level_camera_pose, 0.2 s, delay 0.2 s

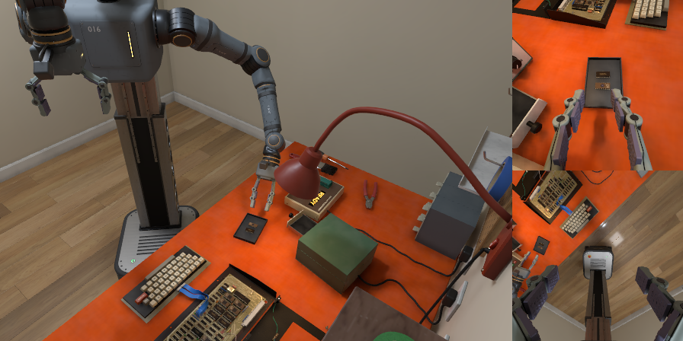R -356 377 647, 0 100 0, -99 0 -13, 106. L 46 874 906, -22 68 -70, -94 3 33, 40. Camera 1704, 2 62 78, 100 -4 0
R411594412500600500401500487106 L511719476478568430406503533040

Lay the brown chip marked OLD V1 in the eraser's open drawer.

L509719476472568432408500538040
